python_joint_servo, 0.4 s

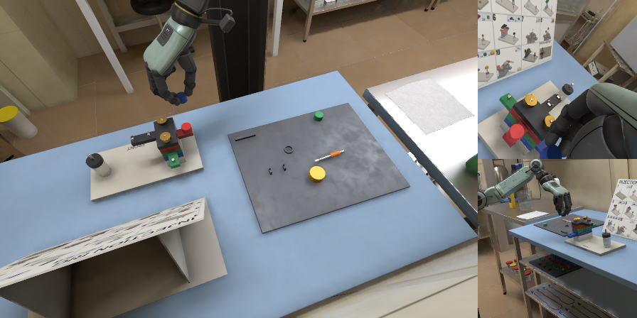R joints -10 -3 119 -29 -92 49, 512 -10 165, 0 2 -100, 70 -71 -1, 17, tips 20 36 149, 31 73 150, 8 71 150, -13 52 67. Torso joints 839. Base. Camera 936 246 600, -51 -14 -85, -20 98 -4
arm.servo_j([-0.179, -0.061, 2.070, -0.507, -1.609, 0.854])
arm.gripper.move(0.017)
arm.move_thumb(0.020, 0.036, 0.149)
arm.move_index(0.031, 0.073, 0.150)
arm.move_middle(0.008, 0.071, 0.150)
arm.move_ring(-0.013, 0.052, 0.067)
torso.move(0.839)
base.move(0.000, 0.000, 0.000)

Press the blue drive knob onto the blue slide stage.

arm.servo_j([-0.057, -0.009, 1.911, -0.542, -1.546, 0.957])
arm.gripper.move(0.003)
arm.move_thumb(0.020, 0.045, 0.146)
arm.move_index(0.030, 0.068, 0.148)
arm.move_middle(0.008, 0.068, 0.148)
